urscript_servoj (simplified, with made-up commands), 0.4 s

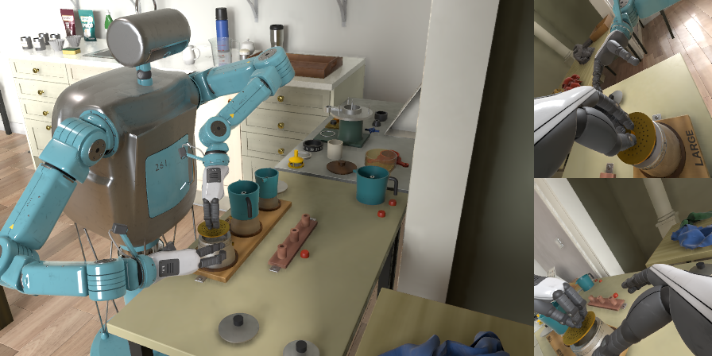R joints -2 49 18 111 120 -66 10, 405 -264 142, -23 92 -31, 97 25 0, 96, tips 15 -12 123, 24 105 125, 7 107 125. L joints 122 1 -109 114 63 -46 70, 371 -133 126, 0 0 -100, -50 86 0, 4, tips 16 -37 124, 23 -57 125, 7 -54 125. Torso joints 218. Base. Camera 937 -996 740, -39 81 -44, 90 43 -2
right: servoj([-0.0393, 0.8577, 0.3125, 1.9374, 2.1000, -1.1537, 0.1739])
right: rq_move(0)
right: set_thumb([0.015, -0.012, 0.123])
right: set_index([0.024, 0.105, 0.125])
right: set_middle([0.007, 0.107, 0.125])
left: servoj([2.1299, 0.0165, -1.8979, 1.9960, 1.1071, -0.7987, 1.2256])
left: rq_move(245)
left: set_thumb([0.016, -0.037, 0.124])
left: set_index([0.023, -0.057, 0.125])
left: set_middle([0.007, -0.054, 0.125])
set_torso([0.218])
set_base([0.000, 0.000, 0.0000])

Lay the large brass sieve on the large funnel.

right: set_thumb([0.015, -0.012, 0.124])
right: set_index([0.024, 0.106, 0.125])
right: set_middle([0.006, 0.107, 0.125])
left: servoj([2.1040, 0.0163, -1.9123, 1.9916, 1.0821, -0.7935, 1.2315])
left: rq_move(254)
left: set_thumb([0.016, -0.044, 0.122])
left: set_index([0.023, -0.053, 0.123])
left: set_middle([0.006, -0.052, 0.124])
